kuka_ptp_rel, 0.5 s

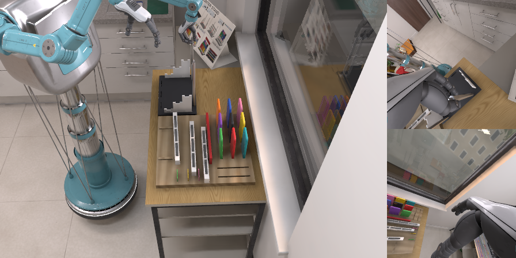R joints 93 4 -39 73 37 -115 40, 540 -73 751, 0 0 -100, 100 0 0, 96, tips 15 -12 123, 21 106 124, 4 106 125. L joints 38 57 -37 60 70 -93 -159, 395 554 304, 36 20 -91, 80 44 41, 7, tips 15 -32 124, 22 -57 125, 4 -50 124. Torso joints 604. Base. Camera 1171 -928 1466, -31 59 -75, 89 46 0

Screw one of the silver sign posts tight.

R: PTP_REL {A1 0.02, A2 -0.04, A3 -0.03, A4 -0.19, A5 -0.02, A6 0.12, A7 -0.07}
L: PTP_REL {A1 0.56, A2 -1.02, A3 0.87, A4 -1.87, A5 0.27, A6 -0.22, A7 5.28}
L: GRIP(9.7)
L: SET_thumb({thumb_x -2.2, thumb_y 13.7, thumb_z 3.9})
L: SET_index({index_x 0.8, index_y -10.0, index_z 2.8})
L: SET_middle({middle_x -0.1, middle_y -1.2, middle_z 0.0})
